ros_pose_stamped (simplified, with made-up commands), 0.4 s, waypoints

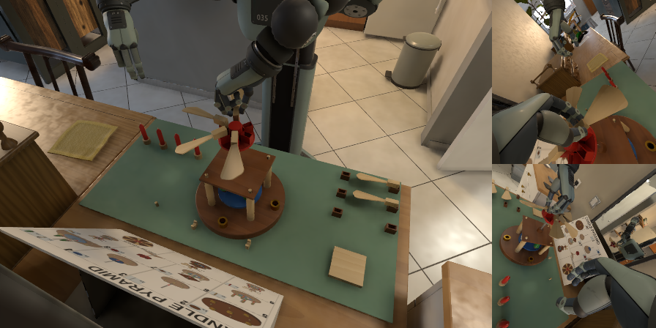R 508 -200 302, 0 0 -100, 82 57 0, 31, tips 13 18 105, 20 61 105, 5 61 105, -9 34 56. L 537 45 277, -6 -3 -100, -40 92 0, 7, tips 12 -29 105, 20 -48 106, 6 -49 105, -8 -36 46. Base. Camera 968 244 646, -61 -25 -75, -36 93 -2
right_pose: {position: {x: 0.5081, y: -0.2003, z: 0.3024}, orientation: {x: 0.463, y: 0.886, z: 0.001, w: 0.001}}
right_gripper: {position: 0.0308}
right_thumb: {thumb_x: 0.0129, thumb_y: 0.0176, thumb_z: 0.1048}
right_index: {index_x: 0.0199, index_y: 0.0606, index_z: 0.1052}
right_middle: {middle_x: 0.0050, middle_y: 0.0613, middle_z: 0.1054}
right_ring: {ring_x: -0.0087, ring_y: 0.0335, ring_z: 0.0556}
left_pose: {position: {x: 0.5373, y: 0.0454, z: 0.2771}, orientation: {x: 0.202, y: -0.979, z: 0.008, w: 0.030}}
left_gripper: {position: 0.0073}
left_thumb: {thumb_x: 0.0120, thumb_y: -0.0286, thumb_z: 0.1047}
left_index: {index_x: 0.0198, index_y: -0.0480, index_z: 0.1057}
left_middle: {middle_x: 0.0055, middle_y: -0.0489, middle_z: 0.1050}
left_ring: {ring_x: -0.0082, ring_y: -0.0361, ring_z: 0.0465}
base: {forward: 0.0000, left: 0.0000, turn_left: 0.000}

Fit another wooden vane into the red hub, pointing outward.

right_pose: {position: {x: 0.5083, y: -0.2000, z: 0.3022}, orientation: {x: 0.463, y: 0.886, z: 0.000, w: -0.002}}
right_thumb: {thumb_x: 0.0123, thumb_y: 0.0170, thumb_z: 0.1052}
right_index: {index_x: 0.0198, index_y: 0.0613, index_z: 0.1051}
right_middle: {middle_x: 0.0050, middle_y: 0.0620, middle_z: 0.1055}
right_ring: {ring_x: -0.0087, ring_y: 0.0335, ring_z: 0.0557}
left_pose: {position: {x: 0.5373, y: 0.0454, z: 0.2711}, orientation: {x: 0.202, y: -0.979, z: 0.008, w: 0.030}}
left_gripper: {position: 0.0000}
left_thumb: {thumb_x: 0.0145, thumb_y: -0.0416, thumb_z: 0.1006}
left_index: {index_x: 0.0187, index_y: -0.0407, index_z: 0.1032}
left_middle: {middle_x: 0.0050, middle_y: -0.0434, middle_z: 0.1024}
left_ring: {ring_x: -0.0082, ring_y: -0.0358, ring_z: 0.0472}
base: {forward: 0.0001, left: -0.0002, turn_left: 0.000}
